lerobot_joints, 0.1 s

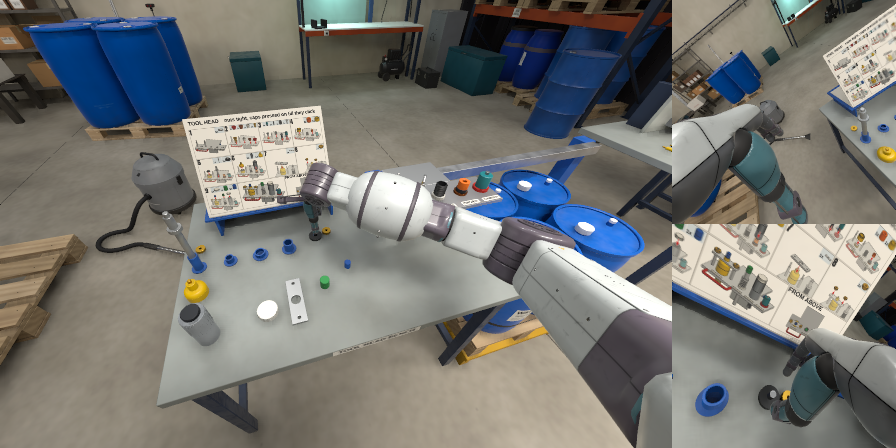R joints 85 33 -67 95 31 -78 64, 826 -99 72, -1 1 -100, 99 -13 -2, 30, tips 21 23 153, 22 92 155, 9 55 93. L joints 60 79 -3 109 76 -86 20, 636 544 433, 1 0 -100, -100 -1 -1, 119, tips 21 14 152, 30 -130 154, 6 -130 154. Torso joints 429. Base. Head -14 44. Camera 219 -20 646, 70 -18 -69, -24 -97 0
{"right_j1.pos": 84.5, "right_j2.pos": 33.4, "right_j3.pos": -66.7, "right_j4.pos": 95.1, "right_j5.pos": 30.8, "right_j6.pos": -78.5, "right_j7.pos": 64.3, "right_grip.pos": 25, "right_thumb_x.pos": 21.2, "right_thumb_y.pos": 23.4, "right_thumb_z.pos": 153.0, "right_index_x.pos": 21.9, "right_index_y.pos": 92.1, "right_index_z.pos": 154.5, "right_middle_x.pos": 8.9, "right_middle_y.pos": 54.6, "right_middle_z.pos": 92.7, "left_j1.pos": 60.3, "left_j2.pos": 78.7, "left_j3.pos": -3.4, "left_j4.pos": 109.4, "left_j5.pos": 76.4, "left_j6.pos": -86.0, "left_j7.pos": 20.1, "left_grip.pos": 100, "left_thumb_x.pos": 21.4, "left_thumb_y.pos": 13.5, "left_thumb_z.pos": 151.9, "left_index_x.pos": 29.9, "left_index_y.pos": -129.6, "left_index_z.pos": 153.6, "left_middle_x.pos": 5.8, "left_middle_y.pos": -130.1, "left_middle_z.pos": 154.5, "t1.pos": 429.0, "forward.pos": 0.0, "left.pos": 0.0, "turn_left.pos": 0.0, "pan.pos": -14.1, "tilt.pos": 43.9}

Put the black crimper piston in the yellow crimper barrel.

{"right_j1.pos": 84.0, "right_j2.pos": 33.4, "right_j3.pos": -66.8, "right_j4.pos": 95.0, "right_j5.pos": 30.2, "right_j6.pos": -78.0, "right_j7.pos": 64.5, "right_grip.pos": 24, "right_thumb_x.pos": 21.1, "right_thumb_y.pos": 23.5, "right_thumb_z.pos": 153.0, "right_index_x.pos": 21.9, "right_index_y.pos": 92.1, "right_index_z.pos": 154.5, "right_middle_x.pos": 8.8, "right_middle_y.pos": 54.0, "right_middle_z.pos": 92.4, "left_j1.pos": 60.1, "left_j2.pos": 78.8, "left_j3.pos": -3.2, "left_j4.pos": 109.4, "left_j5.pos": 76.5, "left_j6.pos": -85.9, "left_j7.pos": 20.1, "left_grip.pos": 100, "left_thumb_x.pos": 21.4, "left_thumb_y.pos": 13.5, "left_thumb_z.pos": 151.9, "left_index_x.pos": 29.9, "left_index_y.pos": -129.6, "left_index_z.pos": 153.6, "left_middle_x.pos": 5.8, "left_middle_y.pos": -130.1, "left_middle_z.pos": 154.5, "t1.pos": 429.1, "forward.pos": 0.0, "left.pos": 0.0, "turn_left.pos": 0.0, "pan.pos": -14.1, "tilt.pos": 43.9}
